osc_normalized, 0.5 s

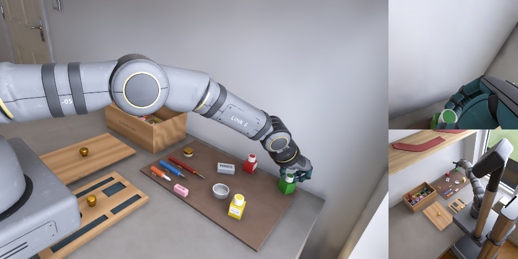R 665 -319 64, 33 24 -91, 57 -82 0, 20, tips 13 21 105, 18 54 105, 3 55 105. Base. Camera 47 -443 472, 70 55 -46, 65 -75 9

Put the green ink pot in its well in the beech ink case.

[0.001, 0.000, 0.028, 0.000, 0.000, 0.000, 0.92, 0.006, 0.068, -0.012, -0.001, -0.013, -0.005, 0.001, -0.023, -0.003, 0.000, 0.000, 0.000]
